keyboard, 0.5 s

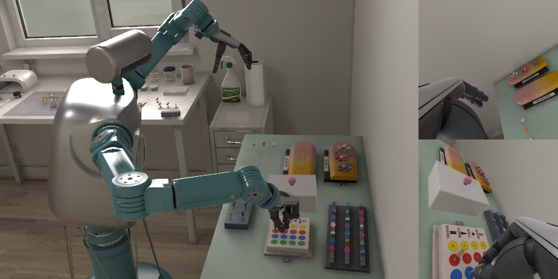R 130 817 1066, 5 100 3, 84 -6 54, 0, tips 15 35 125, 17 52 126, 6 44 68. L 28 543 1596, 0 100 0, -100 0 -10, 96, tips 15 12 123, 21 -106 124, 4 -106 125. Base. Camera 879, -4 45 89, 100 9 0

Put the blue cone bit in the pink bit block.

R> a1 f7 thumb -1 -8 2 index 0 2 1
